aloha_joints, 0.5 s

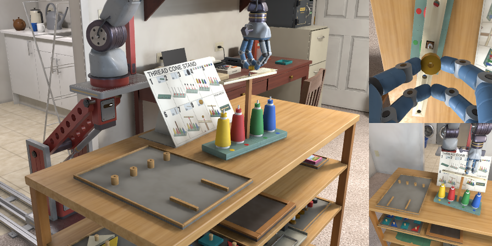R joints -17 34 87 0 59 -164, 790 178 296, 0 0 -100, -100 -2 0, 19, tips 18 -16 147, 18 18 147, -18 6 143, -18 -6 143. Torso joints 535. Base. Camera 1521 -1093 564, -61 73 -32, 77 64 0
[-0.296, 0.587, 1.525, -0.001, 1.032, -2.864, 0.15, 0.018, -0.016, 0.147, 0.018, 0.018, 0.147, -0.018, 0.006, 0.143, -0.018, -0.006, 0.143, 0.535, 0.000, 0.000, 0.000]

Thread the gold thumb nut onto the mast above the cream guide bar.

[-0.278, 0.589, 1.540, -0.018, 1.019, -2.871, 0.03, 0.018, -0.004, 0.142, 0.018, -0.001, 0.140, -0.018, -0.001, 0.140, -0.018, 0.000, 0.140, 0.535, 0.000, 0.000, 0.000]
